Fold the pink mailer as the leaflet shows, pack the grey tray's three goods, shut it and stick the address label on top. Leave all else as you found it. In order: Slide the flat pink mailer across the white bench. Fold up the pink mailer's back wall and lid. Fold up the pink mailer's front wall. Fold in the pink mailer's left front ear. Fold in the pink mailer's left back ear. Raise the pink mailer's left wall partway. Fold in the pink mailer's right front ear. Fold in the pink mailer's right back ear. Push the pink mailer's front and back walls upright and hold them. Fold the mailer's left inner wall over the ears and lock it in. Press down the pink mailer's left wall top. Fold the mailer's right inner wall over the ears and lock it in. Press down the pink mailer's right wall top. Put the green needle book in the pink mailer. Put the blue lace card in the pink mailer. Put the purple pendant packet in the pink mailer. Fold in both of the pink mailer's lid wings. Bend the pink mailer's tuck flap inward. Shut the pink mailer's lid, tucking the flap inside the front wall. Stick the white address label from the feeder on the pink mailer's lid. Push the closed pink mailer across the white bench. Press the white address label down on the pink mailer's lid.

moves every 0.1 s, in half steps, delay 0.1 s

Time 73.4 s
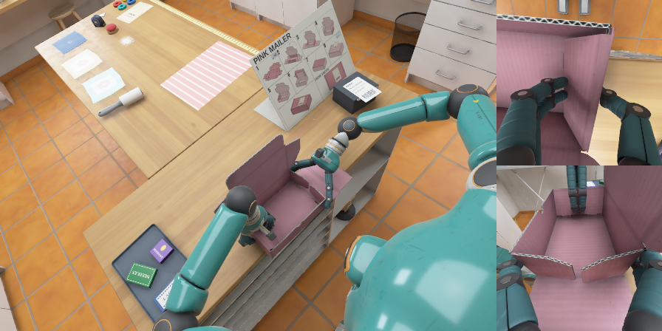C556 R507705356433542439432500574126t500413637i512584640m488582641e619661386 L472707323502600502427502432036t500529644i512476645m488475646e436658254

Rt500506504i500495503m500496503 L500512498489500511500t500493499i500504500m500504500
Rt500509504i500494503m500494503 L500506498t500492499i500504500m500505500
Rt500507504i500495503 L500504498t500491498i500505499m500505499
Rt500505503i500496502m500496502 Lt500490498i500505499m500506499
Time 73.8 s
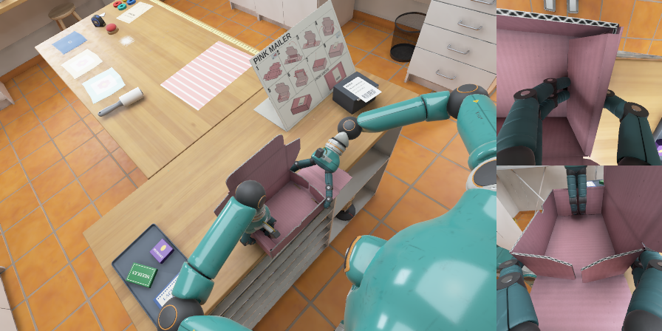C556 R507705356433542439432500574126t500414638i512583640m488581642e619661386 L472709322494600496427493432029t500526644i512480645m488479646e438658260

Rt500502501i500498501m500498501 L500504498t500489497i500506498m500506498
Rt500502501i500499501m500499501 L500502498t500488497i500506498m500507498
Rt500501500i500500501m500499500 Lt500488497i500507498m500507498
Rm500501500 Lt500488497i500507498m500508498
